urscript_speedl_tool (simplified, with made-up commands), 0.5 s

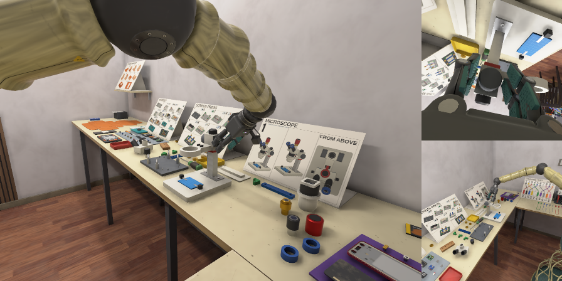R 53 222 807, -45 71 54, -76 1 -65, 52. Base. Camera 393, 0 25 97, 100 -2 0

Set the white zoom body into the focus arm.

speedl(in_tool([0.103, -0.063, -0.119, -0.01, 0.47, -0.02]), a=5)
rq_move(91)
set_base([0.000, 0.000, 0.000])
